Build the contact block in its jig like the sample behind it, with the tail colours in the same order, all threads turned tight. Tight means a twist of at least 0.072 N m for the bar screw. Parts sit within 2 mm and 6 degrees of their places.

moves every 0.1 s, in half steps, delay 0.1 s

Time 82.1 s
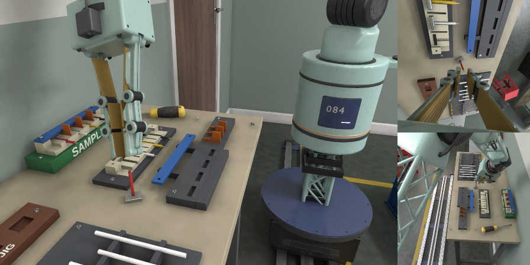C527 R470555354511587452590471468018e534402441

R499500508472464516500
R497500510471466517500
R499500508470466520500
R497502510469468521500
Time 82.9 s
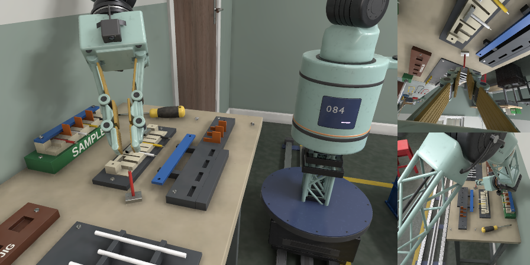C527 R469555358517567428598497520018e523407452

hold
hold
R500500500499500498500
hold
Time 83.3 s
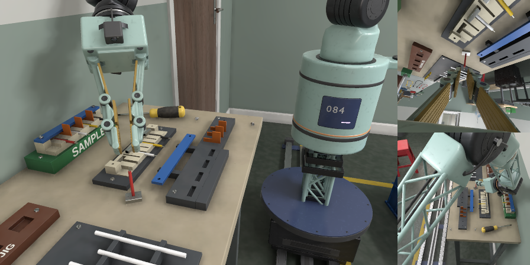C527 R469555358517565426597500522018e521408453

hold
R502514499
R502528499
R502540493
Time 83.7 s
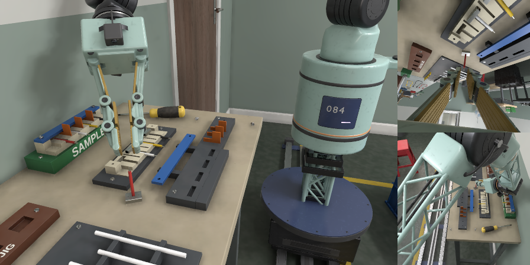C527 R469557358517565426597500522018e520409453

R503540488
R504538479
R506530475
R504514482
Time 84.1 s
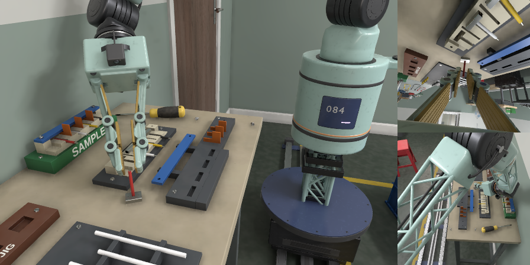C527 R470565355518564425597500523018e517415449

hold
R500500500
hold
R500500500500500500482
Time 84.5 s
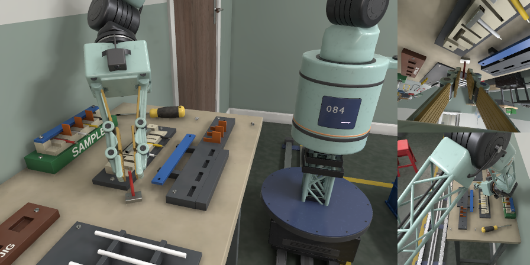C527 R470566353517564426597500523018e517416448

hold
hold
hold
hold
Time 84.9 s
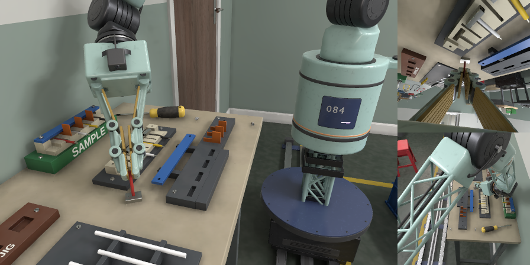C527 R470566353517564426597500523004e517416448

hold
R500498500
R500486500
R500472500
R500462500
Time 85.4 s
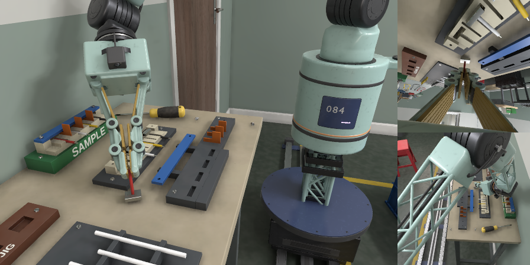C527 R470565353517564425597500522004e517416448

R500462500502500503500
R502468506508494514500
R503478510518490527500
R505490516529486541500
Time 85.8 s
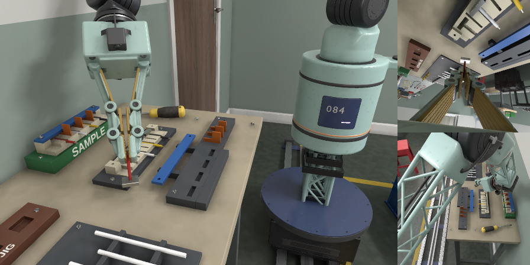C527 R470558354515568428597505525004e522409449

R506500521537482552500
R505504524542480556500
R506506521544480552500
R504504515540482543500
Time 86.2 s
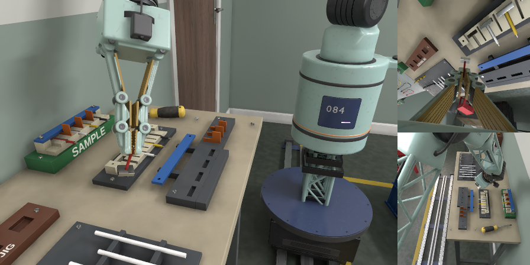C527 R471557358496585447586530542004e536397446

R501504512531486531500
R503504510527490525500
R503506508521490521500
R502504506519492518500
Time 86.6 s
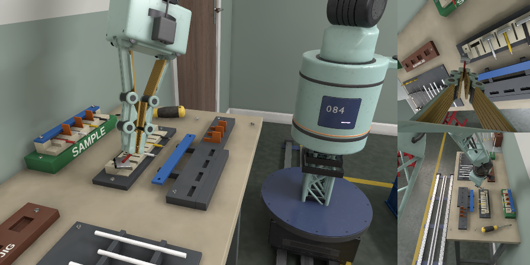C527 R472558361482591464573537557004e547392440

R502504509518492514500
R503502508517492512500
R502502506515492514500
R502504506516494515500
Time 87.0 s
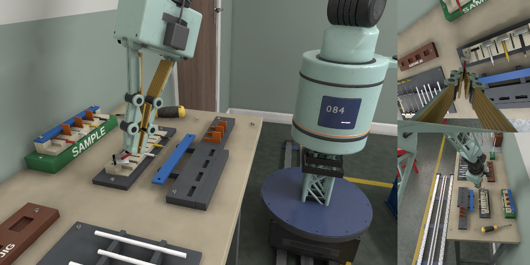C527 R472559362474593473565537566004e552391436

R500504507518494514500
R502504506518492514500
R500504507518490514500
R502504509522490516500
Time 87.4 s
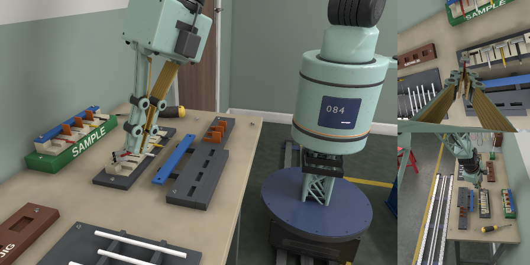C527 R473560363467593482558535574004e555391432

R500504510526490518500
R500504510530488520500
R501508512535486523500
R504510515546482528500
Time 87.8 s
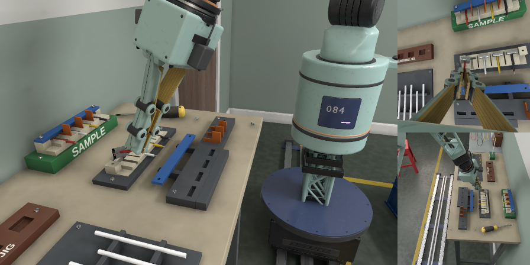C527 R473561365457590495547527584004e559393426

R503514518553480530500
R501520514549484525500
R501526512537490519500
R500530507520496510500
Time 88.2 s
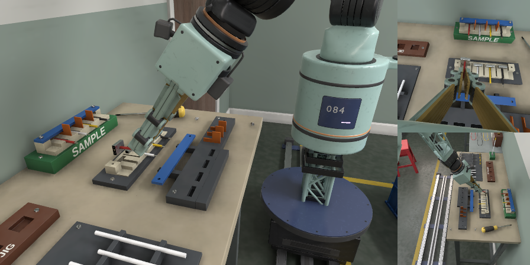C527 R473564368441579516532504595004e564400413

R502526503506498505500
R501516502
hold
hold
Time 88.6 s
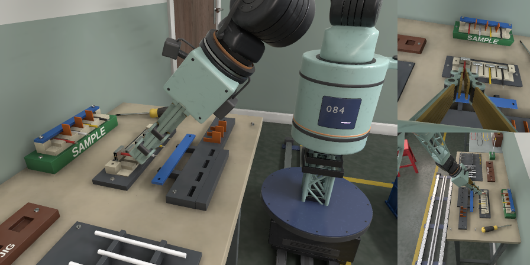C527 R474568369438576520530500595004e564406407

hold
hold
R500502500
R500504500
R500506500
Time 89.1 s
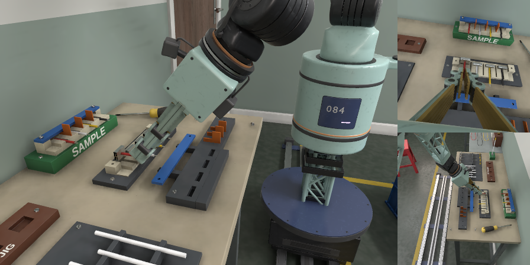C527 R474568369438576520531500595004e563406407

R500506500
R500508500
R500510500
R500510500
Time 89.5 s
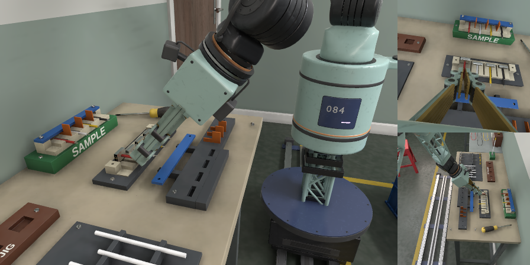C527 R474570369438576520531500595004e563407406

R500510500
R500510500
R500510500
R501508502
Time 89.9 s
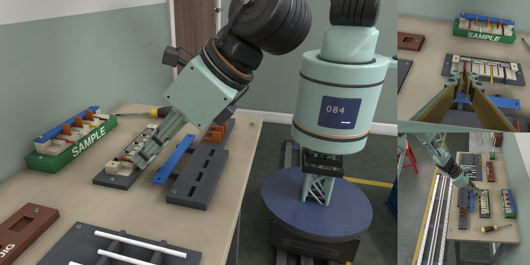C527 R474572369438576520531500595004e562408405

R501508502
hold
hold
R500500500499500498510
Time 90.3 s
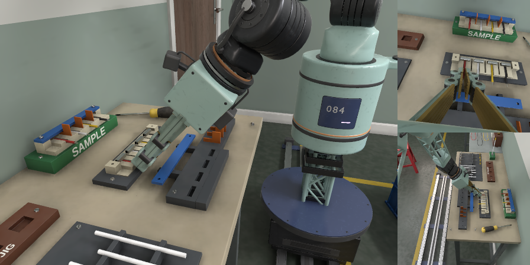C527 R474573369438576520530500595004e562409405

R499500498499500498507
hold
hold
hold
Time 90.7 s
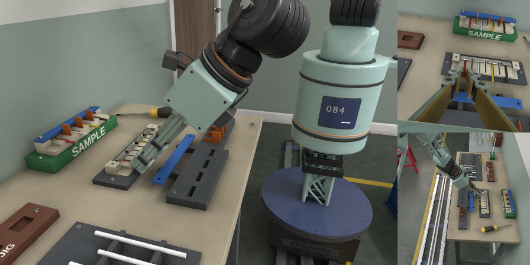C527 R474573369439577519530501595013e562409405

R509488498
R522472496
R540462503498500494500
R552466518495500484500
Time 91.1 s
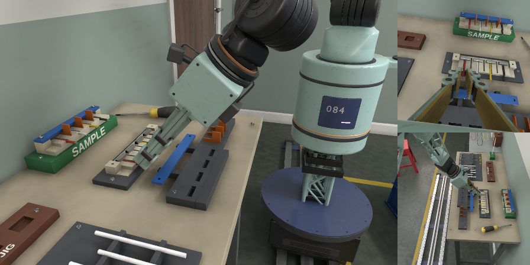C527 R477569369439577519530501595013e564407406

R563472540492502473500
R570478552491502464500
R571482557490500460500
R568484556490500460500
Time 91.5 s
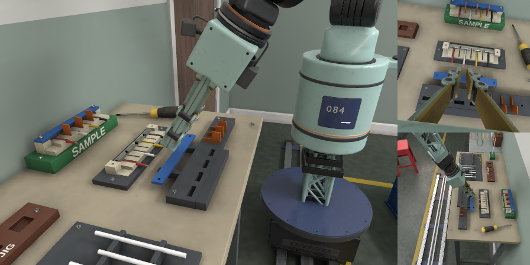C527 R490564377454587514530501595013e568394417

R567486555490502460500
R564488552490502460500
R564486552491500462500
R563486550489500463500
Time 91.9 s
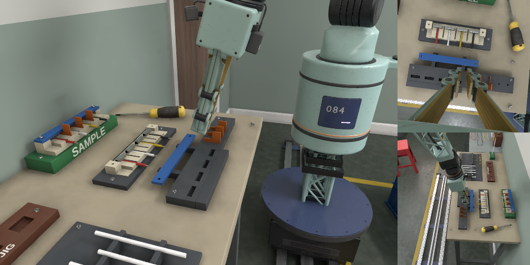C527 R504561388477597507530501595013e569384432

R560488550491502464500
R545492536493502470500
R529496521496500478500
R513498510
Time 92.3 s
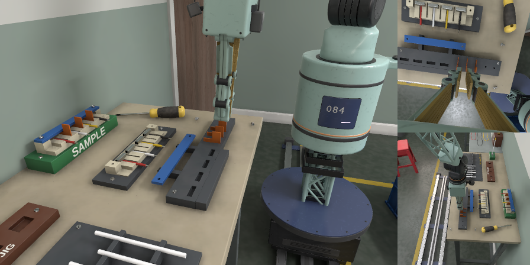C527 R515559397496600500530501595013e568378444

hold
hold
hold
hold
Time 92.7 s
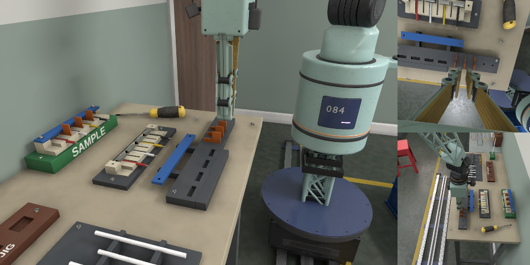C527 R516558398499600500530500595013e567378445

R491508504
R480518507
R474530509
R477536510500502500500
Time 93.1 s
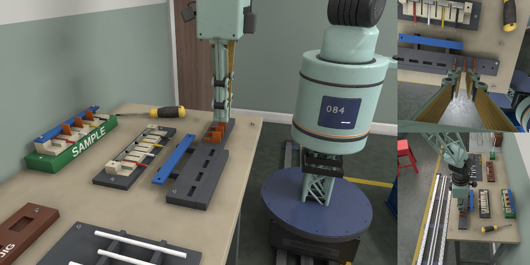C527 R513561399500600501530500595013e565379444

R486540505
R494538499
R500522500
hold
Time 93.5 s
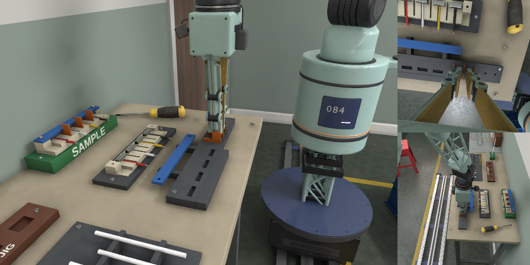C527 R511569399500600501531499595013e559384441

R501498502498500501500
hold
hold
R500500500500500500487
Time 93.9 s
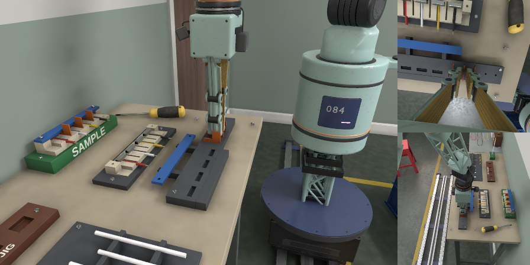C527 R511569400500600500531500595013e558385441

hold
hold
hold
hold
hold
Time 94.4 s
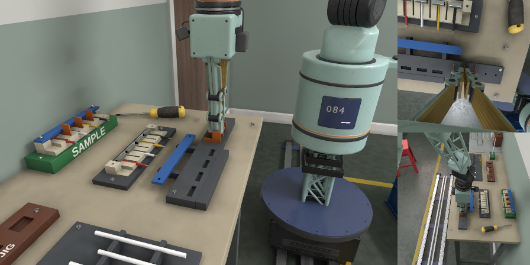C527 R511569399500600500531500595001e558385441

R500496500
R500474500
R494452499
R465450497
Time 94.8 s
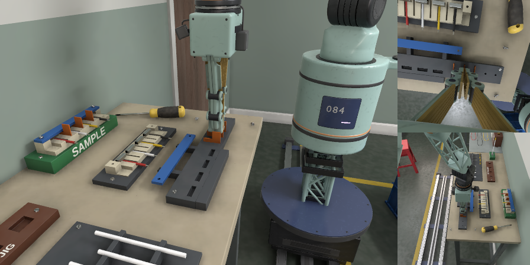C527 R511567399500600500531500595001e559384442

R430468493
R401484492
R392494489
R387498490
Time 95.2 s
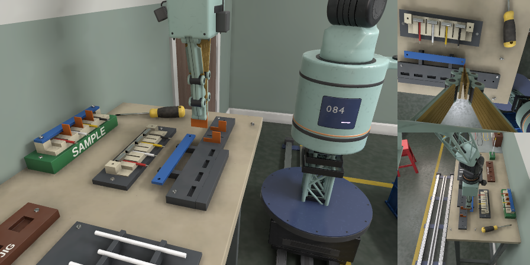C527 R499559398501600500531499595001e556384445

R388502492
R404508493
R428516494
R459524496499498506500
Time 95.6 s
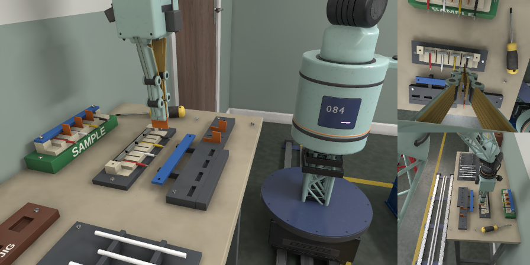C527 R477559397502600500531499595001e544392445

R486526498
R499518498
hold
R500500500
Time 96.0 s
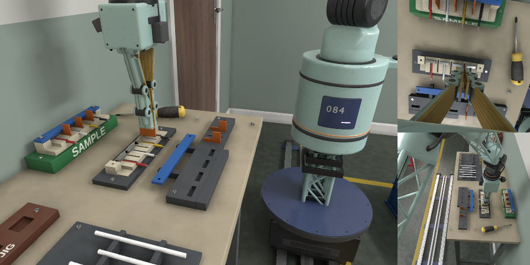C527 R472564396500600500530500595001e540396443

hold
hold
R500502500
hold
R500504500
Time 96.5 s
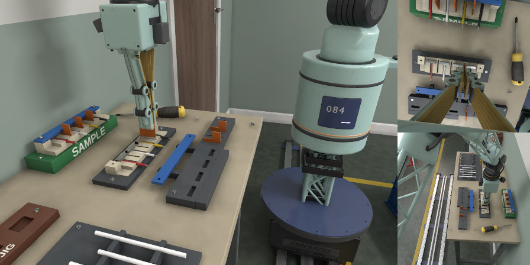C527 R471564396500600500530500595001e540396443

R500506500
R500510500
R500510500
R500510500
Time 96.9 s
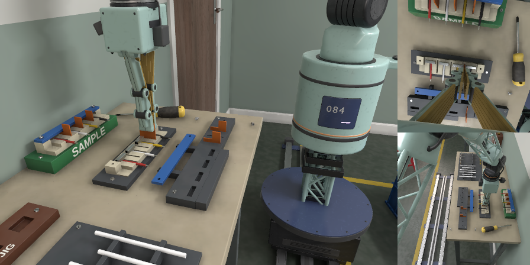C527 R472565396500600500530500595001e540396443

R500510500
R500510500
R500508500
R500508500
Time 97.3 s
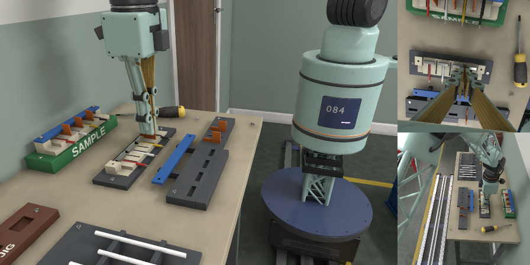C527 R471567396500600500530500595001e539397442

R500508500
R500506500
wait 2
R500500500
hold
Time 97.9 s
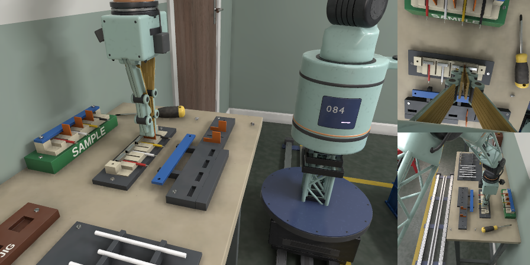C527 R471568396500600500530500595001e538398442

hold
hold
R500500500500500500510
R500500500500500500508
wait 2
R500490500
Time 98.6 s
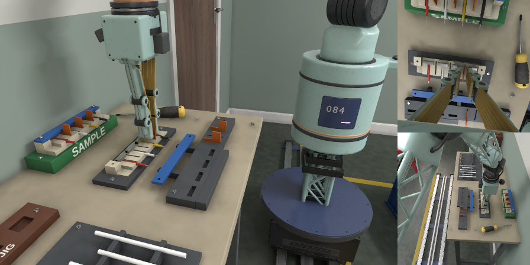C527 R471568396500600500530500595014e538398442

R500468500
R512452499
R541458494
R570474490
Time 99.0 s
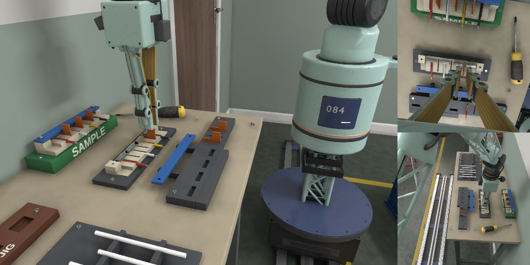C527 R473562396500600500530500595014e541395444

R589486488
R596494487
R600498487
R599498485
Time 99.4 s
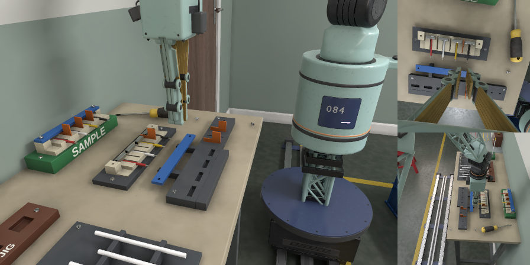C527 R492559393498600500530501595014e553387443

R593498487
R583498490
R561498491
R536498495
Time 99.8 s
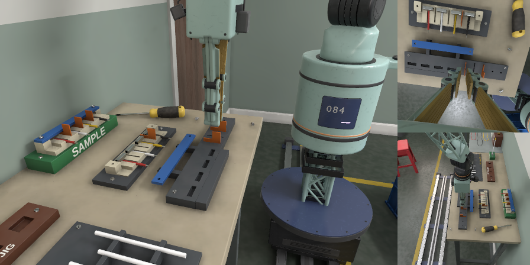C527 R511559391498600500530501595014e564381441

R516500498
hold
hold
hold
